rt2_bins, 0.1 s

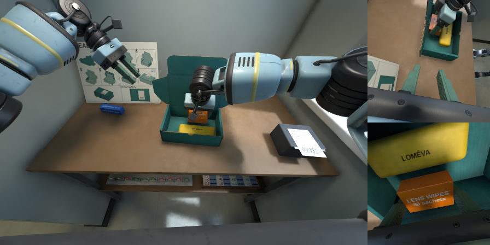R 605 -83 60, 30 -5 -95, 17 99 0, 84. L 649 165 223, -10 -58 -81, -99 16 1, 35. Base. Head -2 49. Camera 209 -3 456, 66 -3 -75, -4 -100 0

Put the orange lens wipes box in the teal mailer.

0 128 128 119 128 128 128 64 128 128 128 128 128 128 174 128 128 128 128 128
